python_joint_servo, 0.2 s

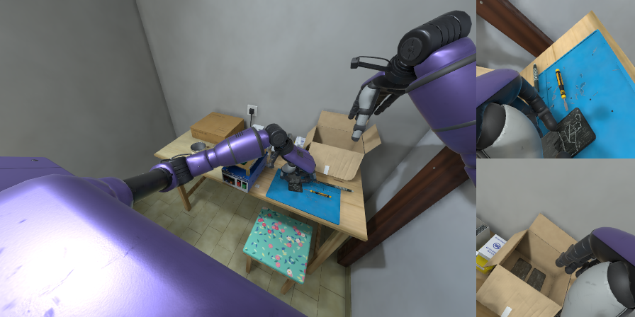R joints 79 12 -43 86 34 -106 42, 907 -125 364, 0 0 -100, 100 0 0, 168, tips 26 -18 216, 37 182 218, 7 183 219, -22 184 213, -49 181 180. L joints 57 21 -53 89 60 -69 -28, 814 34 18, 17 5 -98, -26 97 0, 26, tips 28 -44 201, 29 -117 199, 11 -76 127, -17 -71 113, -37 -69 102. Torso joints 407. Camera 134 39 693, 68 35 -65, 46 -89 -1
right.servo_j([1.377, 0.217, -0.742, 1.503, 0.589, -1.852, 0.734])
right.gripper.move(0.168)
right.move_thumb(0.026, -0.018, 0.216)
right.move_index(0.037, 0.182, 0.218)
right.move_middle(0.007, 0.183, 0.219)
right.move_ring(-0.022, 0.184, 0.213)
right.move_little(-0.049, 0.181, 0.180)
left.servo_j([0.988, 0.359, -0.927, 1.552, 1.044, -1.209, -0.489])
left.gripper.move(0.026)
left.move_thumb(0.028, -0.044, 0.201)
left.move_index(0.029, -0.117, 0.199)
left.move_middle(0.011, -0.076, 0.127)
left.move_ring(-0.017, -0.071, 0.113)
left.move_little(-0.037, -0.069, 0.102)
torso.move(0.407)

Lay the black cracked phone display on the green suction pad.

right.servo_j([1.378, 0.217, -0.742, 1.501, 0.589, -1.851, 0.733])
left.servo_j([0.986, 0.357, -0.929, 1.548, 1.043, -1.206, -0.492])
left.gripper.move(0.022)
left.move_thumb(0.028, -0.045, 0.200)
left.move_index(0.029, -0.117, 0.198)
left.move_middle(0.011, -0.076, 0.126)
